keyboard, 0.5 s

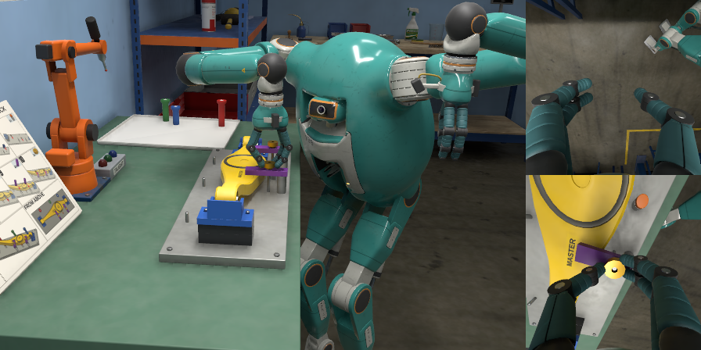R 26 429 1274, 0 100 1, 95 0 31, 20, tips 0 -19 145, 12 17 146, -12 20 146. L 369 296 1008, -1 100 1, 14 -1 99, 59, tips 0 39 145, 12 -38 147, -12 -38 147. Base. Camera 1330, 1 34 94, 100 -3 0

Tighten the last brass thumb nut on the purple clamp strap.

R> d3 w1 e60 x15
